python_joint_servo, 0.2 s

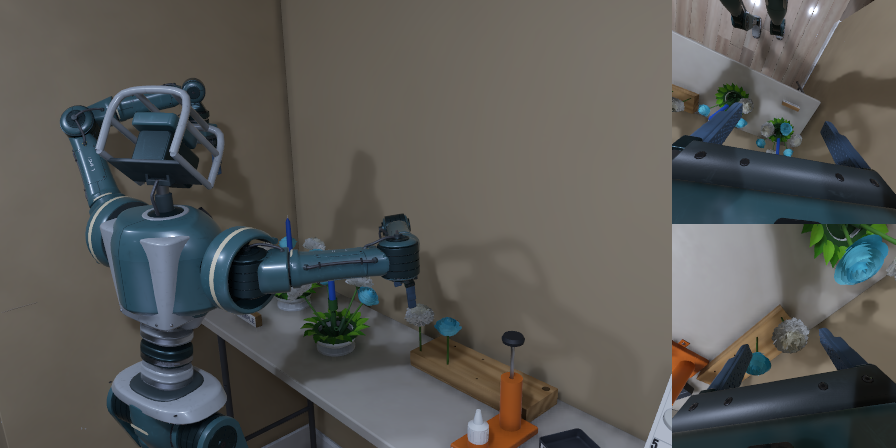R joints 92 49 -99 89 -95 71 -103, 555 -267 244, 23 5 -97, 56 81 17, 94. L joints -10 139 43 101 143 -99 40, 337 240 576, 0 0 -100, 0 100 0, 110. Torso joints 486. Base. Camera -837 -1219 1037, 72 61 -33, 63 -77 -5
right.servo_j([1.599, 0.856, -1.721, 1.550, -1.662, 1.240, -1.802])
right.gripper.move(0.094)
left.servo_j([-0.178, 2.430, 0.757, 1.764, 2.501, -1.736, 0.701])
left.gripper.move(0.110)
torso.move(0.486)
base.move(0.000, 0.000, 0.000)

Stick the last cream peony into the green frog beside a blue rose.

right.servo_j([1.601, 0.857, -1.721, 1.553, -1.662, 1.241, -1.801])
left.servo_j([-0.175, 2.430, 0.758, 1.767, 2.503, -1.735, 0.704])
base.move(0.001, 0.000, 0.003)
